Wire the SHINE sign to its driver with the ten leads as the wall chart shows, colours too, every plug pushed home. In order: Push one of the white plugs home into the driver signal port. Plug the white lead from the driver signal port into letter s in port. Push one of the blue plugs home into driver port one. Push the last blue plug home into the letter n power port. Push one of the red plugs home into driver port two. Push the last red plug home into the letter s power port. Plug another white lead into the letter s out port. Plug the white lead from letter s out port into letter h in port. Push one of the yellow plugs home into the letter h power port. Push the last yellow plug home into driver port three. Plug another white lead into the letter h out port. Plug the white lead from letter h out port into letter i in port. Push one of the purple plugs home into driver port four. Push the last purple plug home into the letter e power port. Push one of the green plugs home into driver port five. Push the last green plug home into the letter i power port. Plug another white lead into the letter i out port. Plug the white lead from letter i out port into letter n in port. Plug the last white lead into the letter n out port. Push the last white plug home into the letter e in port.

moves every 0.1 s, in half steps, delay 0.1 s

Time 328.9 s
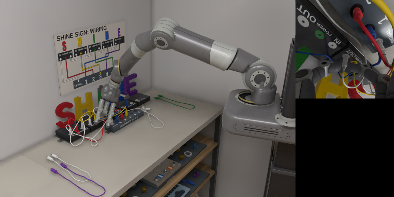C523 R439681632462592502514508401018t500478658i530625657m500520660r470625656e515570560

R493492501494494478500e472604469
R493492501494494478500e481606491
R494496497494494481500e491590505
hold
R500502500
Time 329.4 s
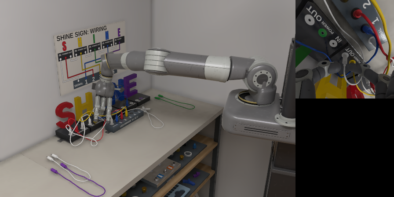C523 R438679631480598496519500402018t500478658i530624657m500519660r470625656e511593557

hold
R501500501500500500500
hold
hold
R500500503t500504500m500495500
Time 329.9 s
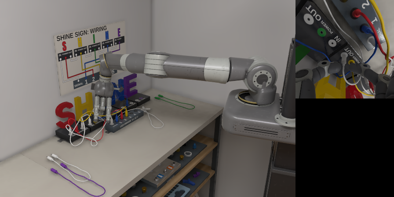C523 R438679631480598496519500402018t500478658i530624657m500519660r470625656e511592557

hold
R500502503t500504500m500495500
Rt500504500m500495500
R501504501m500495500
R501508499t500504500m500495500
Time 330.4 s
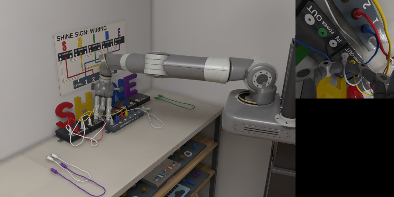C523 R438680631480598496519500402007t500483658i530624657m500513660r470625656e511593558

R501512499t500504500m500495500
R501514499t500504500m500500501
R500518500t500503498i500499501m500493497r500499501
R500524500t500512492i500496503m500479486r500494505
R500530500t500520486i500493506m500467475r500493506
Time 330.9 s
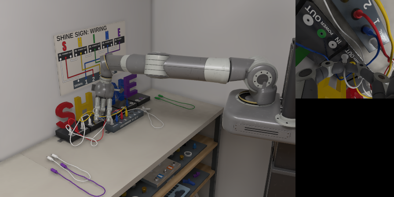C523 R438681631480598496519500402002t500486657i530624657m500511659r470625657e511594558

R500534500t500523484i500493506m500464471r500493506e500524500
R500526500t500522485i500492506m500464472r500492506
Ri500492506r500492506
R500522500i500492506r500492506
R500518500i500492505r500492505
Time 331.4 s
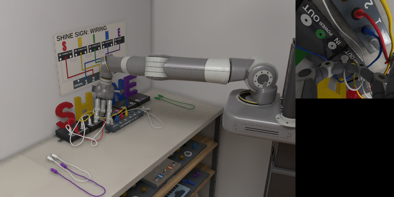C523 R438683631479598496519500402002t500486656i530613666m500511659r470613666e511595557

R500516500i500492505r500492505
Rr500492505
Ri500493504r500492505
hold
hold
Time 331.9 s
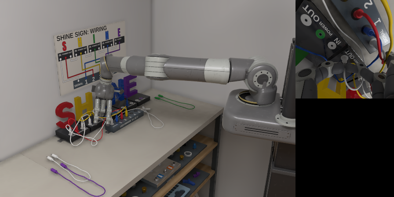C523 R438683631480598496519500402001t500486657i530604672m500511659r470601674e511595557

Ri500496502r500499500
hold
R500514500t500517488i500502499m500471478r500505497
R500510500t500504496i500514491m500489492r500516490
R501508501t500492501i500520486m500507500r500516490
R500504503t500490501i500520485m500512501r500516489
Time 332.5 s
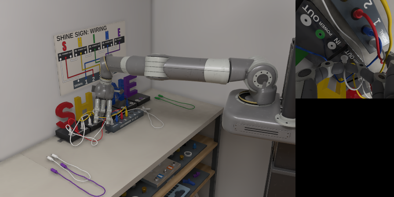C523 R438683631480598496519500402002t500485656i530612667m500510658r470611668e511595557

Rt500488503i500514489m500514502r500514489
R500496500t500493502i500507495m500510502
R504476499t500497501m500503501
R508448500m500499500
R522418507500498500500t500501500
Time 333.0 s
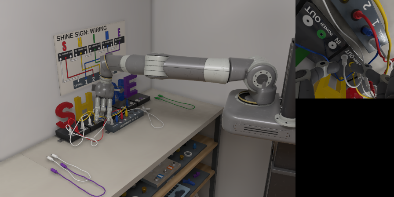C523 R439678631480598496519500402025t500475658i530624658m500523660r470624657e511591556

R536400510500492497500e503442492
R553398517499482493500i500502498
R568406522498472489500
R585422528501464486500
R598440530501458483500
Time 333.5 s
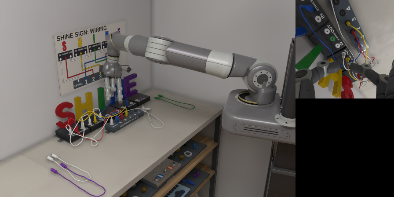C523 R455652637487599493539499408023t500476658i530623659m500522660r470625657e514573556

R605464532502454479500
R609482536505450479500
R612502536507448480500
R612518536508448482500
R606536536509450481500
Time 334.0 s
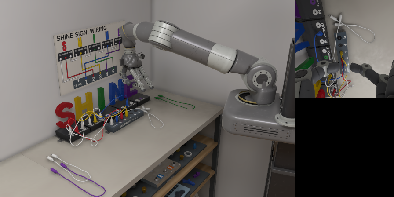C523 R485649646506600498576494435023t500476658i530623659m500522660r470625657e517562558

R600552536511452482500
R590568534512456486500e492516488
R583580532512462489500e489526494
R568594530509472492500e487540506
R553604528506482495500
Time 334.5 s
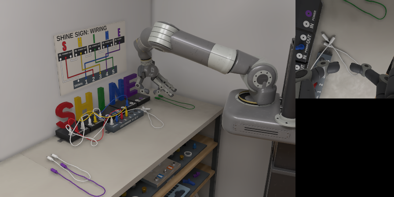C523 R509668655515598510594489467023t500476658i530623659m500522660r470625657e516567557

R534592523504490496500
R518568514
R505538506
R501514501
hold
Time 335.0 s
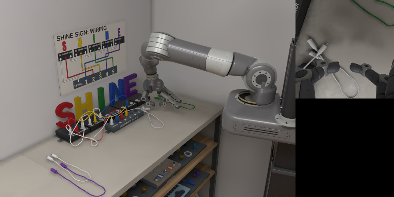C523 R513683659516598513595488471023t500476658i530623659m500522660r470625657e514575561

hold
R499526499
R499550499
R499554499
R500542500
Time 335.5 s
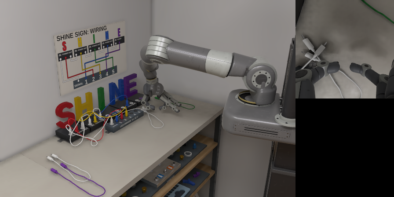C523 R513692659516598513595488471023t500476658i530623659m500522660r470625657e513580562

R501526499
R500514497
R501506489
R501502475
R504500453
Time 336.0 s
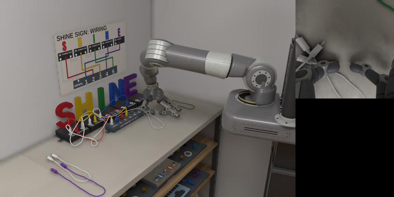C523 R513696656516598513595488471023t500476658i530623659m500522660r470625657e513581560

R503500435
R502500428501500499500
R503500427
R503500427
R505500428
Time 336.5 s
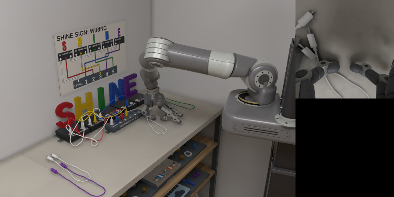C523 R514696637516598514595489471023t500476658i530623659m500522660r470625657e512576544

R505500428
R502500428e506490438
R503500429e508490438
R505500428e511490438
R503500427
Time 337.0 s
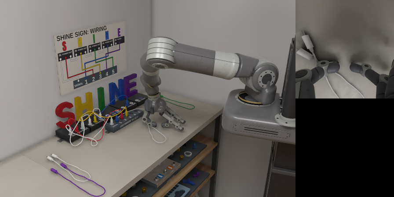C523 R516696617516598514595489471023t500476658i530623659m500522660r470625657e515572526

R502500428
R505502428
R505502428
R503500429
R502500428
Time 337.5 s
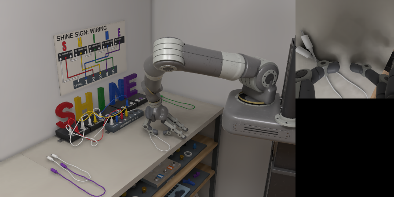C523 R517696597516598514595489471023t500476658i530623659m500522660r470625657e520569509

R503500427
R503500435
R491496470
R483488505
R481472518
